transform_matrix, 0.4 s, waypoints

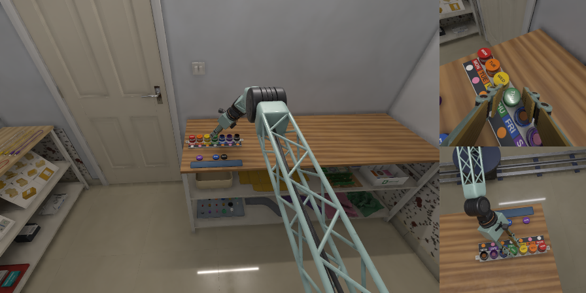R 1218 165 68, 37 44 -82, 77 -64 0, 49. Camera 66 205 870, 78 -5 -62, -6 -100 0
matrix: 0.526 0.767 0.369 1.218 0.628 -0.642 0.440 0.165 0.574 0.000 -0.819 0.068; gripper: 0.049

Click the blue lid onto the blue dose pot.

matrix: 0.525 0.766 0.370 1.218 0.627 -0.643 0.441 0.165 0.576 0.000 -0.818 0.071; gripper: 0.057
